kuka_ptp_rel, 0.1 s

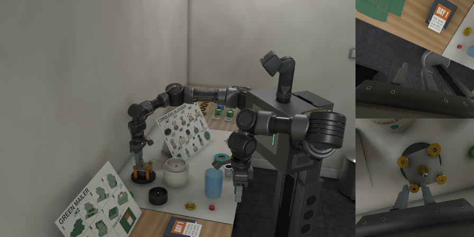R joints 91 37 -107 59 -76 9 153, 619 -421 91, 0 0 -100, 64 77 0, 31. L joints 138 42 -123 121 -74 30 -43, 441 311 326, 0 0 -100, -44 -90 0, 35. Torso joints 744. Base. Camera 1005 1190 1092, -32 -85 -42, -93 36 0

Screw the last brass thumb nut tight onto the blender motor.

R: PTP_REL {A1 0.45, A2 0.07, A3 -1.04, A4 0.55, A5 0.64, A6 0.47, A7 -5.64}
